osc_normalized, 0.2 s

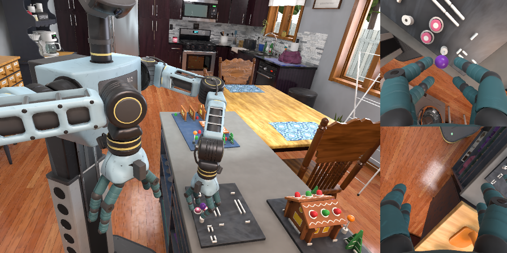R 332 -291 290, 0 0 -100, 36 93 0, 112, tips 19 -66 131, 19 66 131, -19 66 131, -19 -66 131. L 429 -35 86, -3 -3 -100, 95 -30 -2, 31, tips 19 23 130, 19 -24 131, -19 -23 131, -19 24 131. Base. Camera 557 -601 653, -29 86 -43, 93 35 8

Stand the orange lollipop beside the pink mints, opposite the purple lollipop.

[0.000, 0.000, 0.000, 0.000, 0.000, 0.000, -1.00, 0.000, 0.000, 0.000, 0.000, 0.000, 0.000, 0.000, 0.000, 0.000, 0.000, 0.000, 0.000, -0.016, 0.030, 0.146, 0.000, 0.000, 0.000, 0.45, 0.000, 0.000, 0.000, 0.000, 0.000, 0.000, 0.000, 0.000, 0.000, 0.000, 0.000, 0.000, 0.000, 0.000, 0.000]
